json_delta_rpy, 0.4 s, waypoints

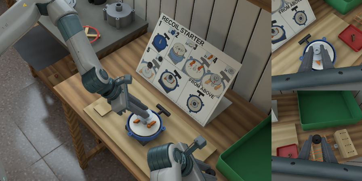R 677 -344 184, 63 -11 -77, -17 -98 0, 29. L 647 -11 131, 59 -25 -77, -39 -92 0, 23. Base. Camera 265 -604 1089, 32 56 -76, 87 -50 0

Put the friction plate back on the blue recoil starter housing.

{"right": {"position": {"x": -0.1, "y": 0.2, "z": 0.2}, "grip": 0.16}, "left": {"position": {"x": -1.1, "y": -4.0, "z": -5.4}, "rotation": {"roll": 0.1, "pitch": 0.0, "yaw": -0.6}, "grip": 0.12}}
